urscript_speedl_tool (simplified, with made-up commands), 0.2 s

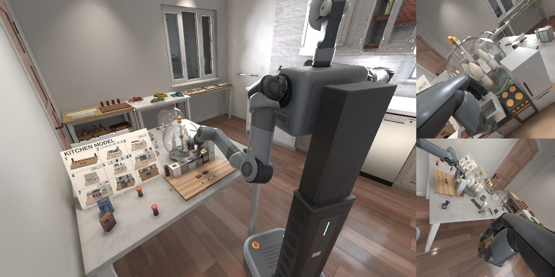R 548 319 1217, 0 100 1, -98 0 18, 1, tips 17 34 123, 25 59 124, 6 45 64, -14 43 56. L -106 549 909, -11 99 11, 62 15 -77, 47, tips 16 -14 124, 26 -77 125, 6 -77 125, -14 -42 56. Base. Camera 1524, -2 45 89, 100 5 0

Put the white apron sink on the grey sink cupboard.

right: speedl(in_tool([0.000, 0.000, 0.000, 0.00, 0.00, 0.00]), a=5)
right: rq_move(255)
right: set_thumb([0.000, 0.000, 0.000])
right: set_index([0.000, 0.000, 0.000])
right: set_middle([0.000, 0.000, 0.000])
right: set_ring([0.000, 0.000, 0.000])
left: speedl(in_tool([0.014, -0.004, 0.009, -0.06, 0.00, -0.04]), a=5)
left: rq_move(170)
left: set_thumb([0.000, 0.000, 0.000])
left: set_index([0.000, 0.000, 0.000])
left: set_middle([0.000, 0.000, 0.000])
left: set_ring([0.000, 0.000, 0.000])
set_base([0.000, 0.000, 0.00])
